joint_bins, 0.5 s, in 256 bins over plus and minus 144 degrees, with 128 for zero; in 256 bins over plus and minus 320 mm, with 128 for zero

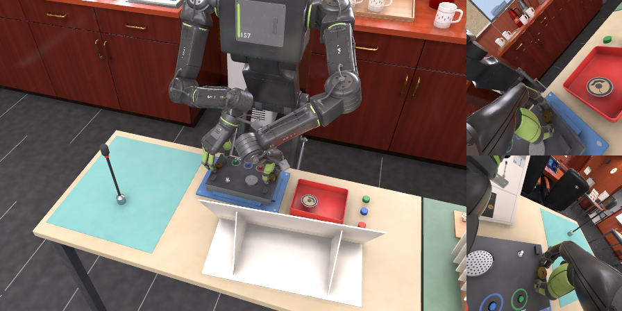R joints 30 7 -58 105 -8 -113 82, 429 -33 862, 0 1 -100, 85 -53 0, 31, tips 15 24 124, 24 70 125, 6 70 125, -10 40 66, -22 40 59. L joints 77 19 -101 69 104 -102 -145, 428 141 861, 0 0 -100, 96 -28 0, 31, tips 15 -24 124, 24 -70 125, 7 -70 125, -10 -41 65, -21 -40 58. Torso joints 471. Base. Camera 1280 328 1789, -68 -25 -69, -32 95 -2

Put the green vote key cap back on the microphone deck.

129 128 132 133 129 125 121 83 128 128 128 128 128 128 128 128 128 128 128 128 128 128 128 129 130 129 130 129 127 130 82 128 128 128 128 128 128 128 128 128 128 128 128 128 128 129 128 128 128 128
